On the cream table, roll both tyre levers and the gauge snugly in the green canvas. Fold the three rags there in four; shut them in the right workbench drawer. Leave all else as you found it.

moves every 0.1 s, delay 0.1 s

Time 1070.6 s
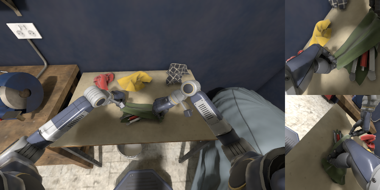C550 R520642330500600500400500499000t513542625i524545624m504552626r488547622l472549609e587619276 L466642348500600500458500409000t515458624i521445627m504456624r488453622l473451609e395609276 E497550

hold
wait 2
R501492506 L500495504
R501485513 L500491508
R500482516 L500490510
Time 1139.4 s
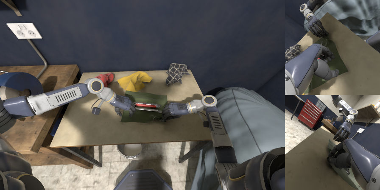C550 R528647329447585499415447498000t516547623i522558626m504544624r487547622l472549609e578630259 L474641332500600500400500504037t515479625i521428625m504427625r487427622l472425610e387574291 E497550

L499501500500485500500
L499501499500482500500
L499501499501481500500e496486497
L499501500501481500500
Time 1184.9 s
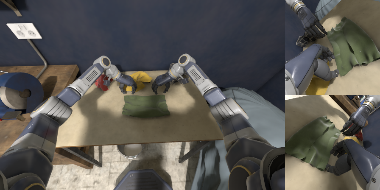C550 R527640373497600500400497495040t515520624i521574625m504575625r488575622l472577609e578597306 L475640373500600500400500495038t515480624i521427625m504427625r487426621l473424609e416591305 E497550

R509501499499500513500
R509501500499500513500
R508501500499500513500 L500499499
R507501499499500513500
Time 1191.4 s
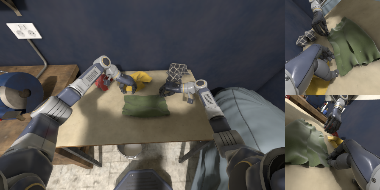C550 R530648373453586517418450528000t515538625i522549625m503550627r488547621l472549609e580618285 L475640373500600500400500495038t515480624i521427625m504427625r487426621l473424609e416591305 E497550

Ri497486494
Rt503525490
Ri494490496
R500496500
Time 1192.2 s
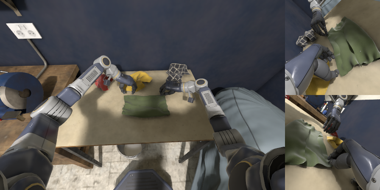C550 R531646374453586516418450529000t512541624i522546624m503550627r488547621l472549609e581617286 L475640373500600500400500495038t515480624i521427625m504427625r487426621l473424609e416591305 E497550

R502493502
hold
R500498500
hold
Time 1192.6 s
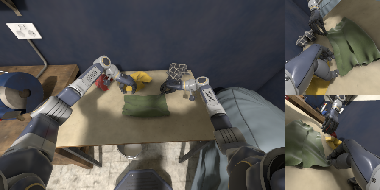C550 R531644375453586517418450528000t513541624i524545624m503550627r488547621l472549609e581616287 L475640373500600500400500495038t515480624i521427625m504427625r487426621l473424609e416591305 E497550

hold
hold
R500496500495500498500
R501493502490500497500
R502492503488499497500
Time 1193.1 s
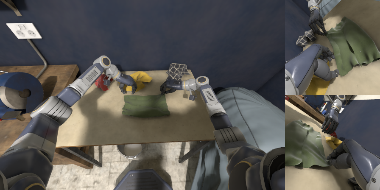C550 R531643376454588512417453531000t513541624i524545624m503550627r488547621l472549609e582613290 L475640373500600500400500495038t515480624i521427625m504427625r487426621l473424609e416591305 E497550

R502492502488499497500
R501492502488500497500
R501492502488500497500
R502492502488499497500
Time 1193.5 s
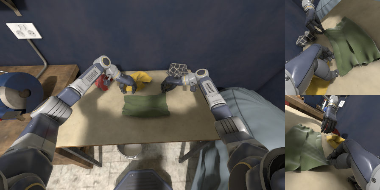C550 R533640376458590493415464539000t513541624i524545624m503550627r488547621l472549609e582606297 L475640373500600500400500495038t515480624i521427625m504427625r487426621l473424609e416591305 E497550

R502493503488499497500
R501493503488500497500
R501493502489500497500
R501495500493500498500
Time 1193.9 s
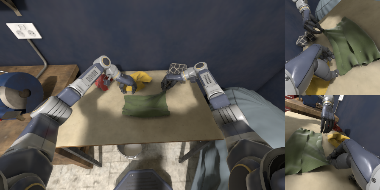C550 R534638377461589476414474544000t513542624i524545624m503550627r488547621l472549609e578598305 L475640373500600500400500495038t515480624i521427625m504427625r487426621l473424609e416591305 E497550

hold
R500499499500500499500
hold
hold
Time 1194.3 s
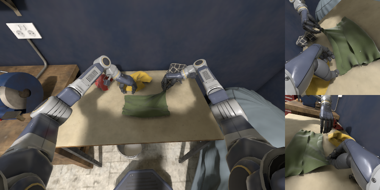C550 R534637377462589474413476544000t513542624i524545624m503550627r488547621l472549609e578596306 L475640373500600500400500495038t515480624i521427625m504427625r487426621l473424609e416591305 E497550

hold
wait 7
R497501496508497500500 L500503499
R494502494516495501500 L500507499
R494503492518495501500e509518483 L500509499
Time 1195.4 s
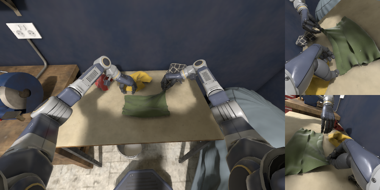C550 R532638377463592486412470536000t512542624i524545624m503550627r488547621l472549609e580600302 L475642373500600500400500495038t515480624i521427625m504427625r487426621l473424609e417592305 E497550

R494503493518494500500e508514483 L500508499
R493504493519494500500 L500508499
R493504493517495501500m502490495 L499508500
R496502495510497501500 L499507500
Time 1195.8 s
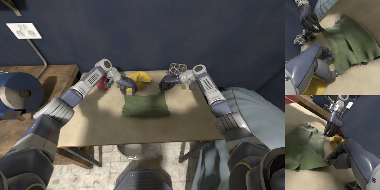C550 R529640375463593507410463521000t512542624i524545624m503551627r488547621l472549609e582608295 L475646373500600500400500495038t515480624i521427625m504427625r487426621l473424609e418593305 E497550

R498501498 L500506499
R498501498501499500500 L500506498
L500506498
R499500498500500500500 L500505499
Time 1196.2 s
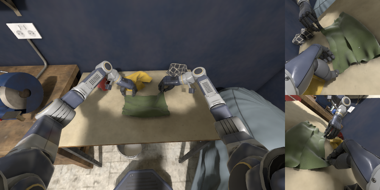C550 R529641375463593508409462519000t513542624i524545624m504551627r488547621l472549609e582609294 L475648373500600500400500495038t515480624i521427625m504427625r487426621l473424609e419594305 E497550

L500505499
hold
hold
hold
Lt500496500i500504500m500505500r500505500l500504500
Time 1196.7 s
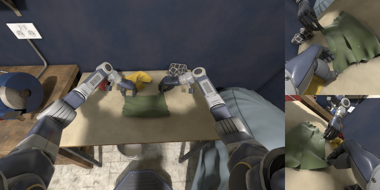C550 R529641375463593508409462519000t513542624i524545624m504551627r488547621l472549609e582609294 L475650373500600500400500495038t515480624i521427625m504427625r487426621l473424609e419595305 E497550

L499502499
Lt500496500i500504500m500505500r500505500l500504500
Lt500496500i500504500m500505500r500505500l500505500
Li500504500m500505500r500505500l500505500
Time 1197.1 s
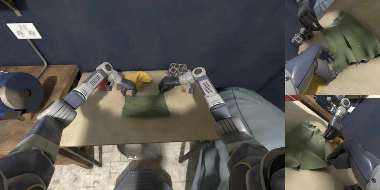C550 R529641375463593508409462519000t513542624i524545624m504551627r488547621l472549609e582609294 L475650373500600500400500495028t515476624i521431625m504434625r487433621l473430609e419595305 E497550

Lt500496500i500504500m500505500r500505500l500505500
Lt500496500i500504500m500505500r500505500l500505500
Lt500496500i500505500m500505500r500505500l500505500
Lt500496500m500505500r500505500l500505500
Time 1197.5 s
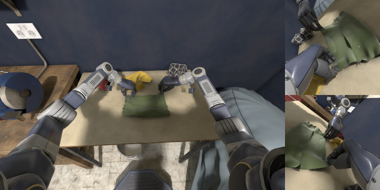C550 R529641375463593508409462519000t513542624i524545624m504551627r488547621l472549609e582609294 L475649373500600500400500495021t515472624i521435625m504439625r487439622l472436609e419595305 E497550

Lt500496500i500505500m500505500r500505500l500505500
Lt500496500i500505500m500505500r500505500l500506500
Lt500496500i500505500m500505500r500505500l500506500
L498502498t500495500i500506500m500505500r500505500l500506500
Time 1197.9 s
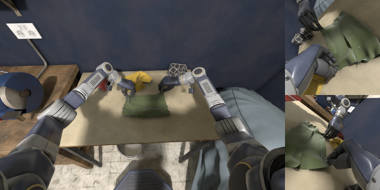C550 R529641375463593508409462519000t513542624i524545624m504551627r488547621l472549609e582609294 L475649373500600500400500495011t515468624i521439626m504446626r487445622l472443609e419595305 E497550

Lt500495500i500506500m500505500r500505500l500506500
Lt500495500i500506500m500506500r500505500l500506500
Lt500494499i500502499r500505500l500505500
Lt500493500
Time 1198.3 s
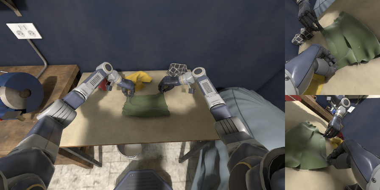C550 R529641375463593508409462519000t513542624i524545624m504551627r488547621l472549609e582609294 L475649373500600500400500495003t515465625i521443626m504451626r487452622l472450610e419595305 E497550

L498502499t500493500
Lt500496499i500503499
Lt501492497i500507499m500505498
Lt501488495i500509498m500506497
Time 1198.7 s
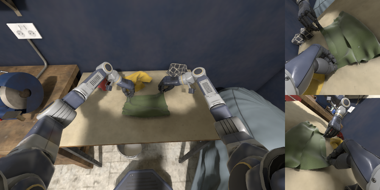C550 R529641375463593508409462519000t513542624i524545624m504551627r488547621l472549609e582609294 L475649373500600500400500495001t515463625i521444625m504451627r487453622l472451610e419595305 E497550

Lt501486495
hold
Li499506498
L499502499
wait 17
L500499499
L499498499t502481493i499508496m502507496
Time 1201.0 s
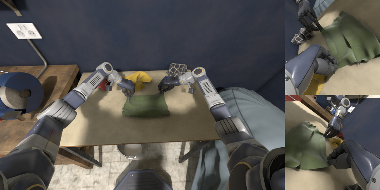C550 R529641375463593508409462519000t513542624i524545624m504551627r488547621l472549609e582609294 L475649373500600500400500495000t515462624i521447625m503451626r487453622l472451610e419595305 E497550

L498497499t502477491i499511496m502508496
R499499498 L498494499
L499492498i500511496
L499490497t502478491m500509495
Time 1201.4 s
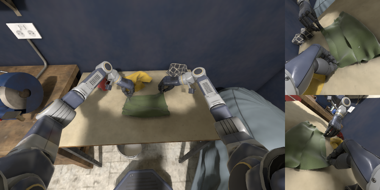C550 R529641375463593508409462519000t513542624i524545624m504551627r488547621l472549609e582609294 L475647373500600500400500495000t516461624i521447626m505450627r487453622l472451610e418594305 E497550

L499489497i499511495
L500487497
L500488496
L500492497
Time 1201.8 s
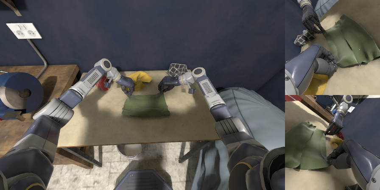C550 R529641375463593508409462519000t513542624i524545624m504551627r488547621l472549609e582609294 L475642372500600500400500495000t515460624i520446625m503451626r487453622l472451610e416593304 E497550

hold
hold
hold
hold
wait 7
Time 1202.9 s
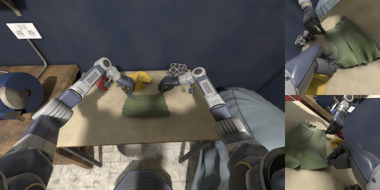C550 R529641375463593508409462519000t513542624i524545624m504551627r488547621l472549609e582609294 L475642372500600500400500495000t515460624i520446625m503451626r487453622l472451610e416593304 E497550

R501493495 L499495495501500500500
R502487491 L499490490502500500500
R502485489 L499488488503500500500
R502486488500499499500 L499489488503500500500
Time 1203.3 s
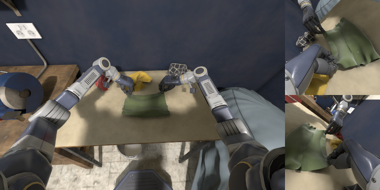C550 R529636371463593508409462519000t513542624i524545624m504551627r488547621l472549609e584610292 L475638369500600503400500495000t515460624i520446625m503451626r487453622l472451610e413594302 E497550

R502486489 L499489489503500500500
R502486490 L499489489503501500500
R502487487 L500491487503501500500e490500494
R501489483500499500500 L500492485502500500500e489501493
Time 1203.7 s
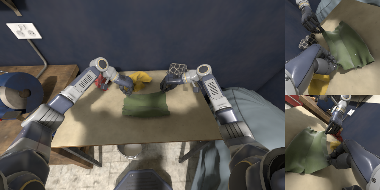C550 R530630366464593508409463518000t513542624i524545624m504551627r488547621l472549609e586611289 L475634364500600508400500495000t515460624i520446625m503451626r487453622l472451610e408595299 E497550

R500490481 L500493485502500500500e491503492
R501490482 L501494485503500500500e492504492
R501490482500499500500 L501493486503500500500
R501491482 L500494486502500500500
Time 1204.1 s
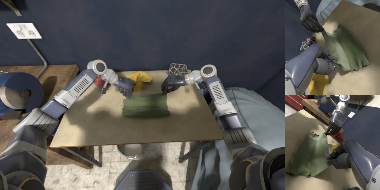C550 R531626359464593508409463517000t513542624i524545624m504551627r488547621l472549609e588613284 L475631358500599512400500495000t515460624i520446625m503451626r487453622l472451610e403597295 E497550

R501494482 L500496484502500500500
R501497481499499500500e504505488 L501499483503500500500
R500499480e503505488 L501500483503500500500
R501499480500499500500e501507487 L500500484502500500500
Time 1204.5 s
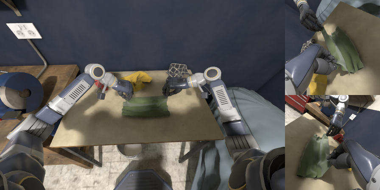C550 R531625352464593507409463517000t513542624i524545624m504551627r488547621l472549609e589616279 L475631352500599516400500495000t515460624i520446625m503451626r487453622l472451610e400600290 E497550

R501499480e500507487 L500500484502500500500
R501499480500499500500 L500501484503500500500
R501503480 L501503483503500501500
R501507480500499500500 L501506483502500501500
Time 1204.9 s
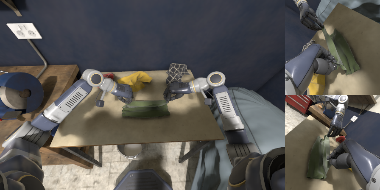C550 R531626343463593507408463516000t513542624i524545624m504551627r488547621l472549609e589620272 L475632346499598520400500495000t515460624i520446625m503451626r487453622l472451610e398603285 E497550

R501508481 L501507484502500500500
R501508481 L500507484503500500500
R501509480500499500500 L500507483503500500500
R501509480 L500507483503500500500e496507486
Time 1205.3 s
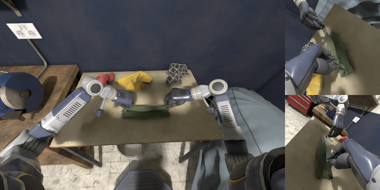C550 R532630335463593506408463515000t513542624i524545624m504551627r488547621l472549609e585625264 L475635339499597524400500495000t515460624i520446625m503451626r487453622l472451610e396608279 E497550

R500510483 L501508486503500500500
R500512486500499500500 L501509488503500500500
R501514487 L500510488502501500500
R501514487499499500500 L500510488502501500500
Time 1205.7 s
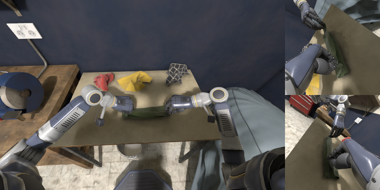C550 R532635329463593506408462514000t513542624i524545624m504551627r488547621l472549609e581629257 L476639334499596528400501495000t515460624i520446625m503451626r487453622l472451610e395611272 E497550

R501513487e493505487 L500510489503500501500
R501513487500499500500 L501509489503500501500
R501511489 L500508491503500500500
R500510492500499499500 L500507493503500500500
